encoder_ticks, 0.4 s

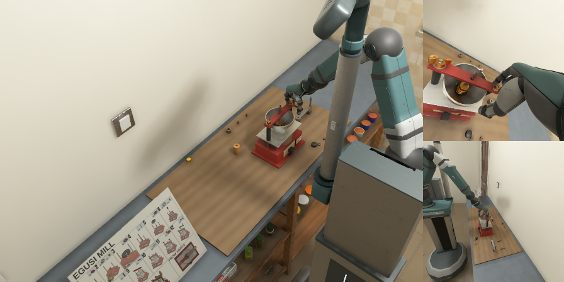R joints -70 24 119 -1 0, 229 499 244, 0 0 -100, 35 94 0, 40, tips 16 8 124, 15 83 126, 6 43 74. Torso joints 739. Base. Camera -890 -193 1378, 48 52 -71, 67 -74 -8
1256,2326,3406,2038,2046,40,16,8,124,15,83,126,6,43,74,739,0,0,2048

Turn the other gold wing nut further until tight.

1258,2340,3385,2044,2045,48,16,9,124,15,100,123,6,43,74,739,0,0,2048
